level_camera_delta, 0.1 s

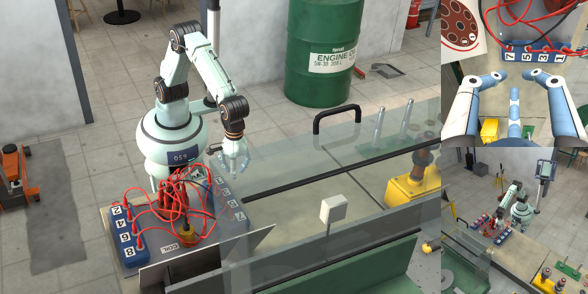R 19 1012 1195, -1 100 -1, 10 1 100, 32, tips 0 -24 147, 21 12 147, -21 12 147. Base. Camera 1280, -2 60 80, 100 3 0

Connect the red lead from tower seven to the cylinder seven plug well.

R521464546500493500501t500499501i500500500m500500500
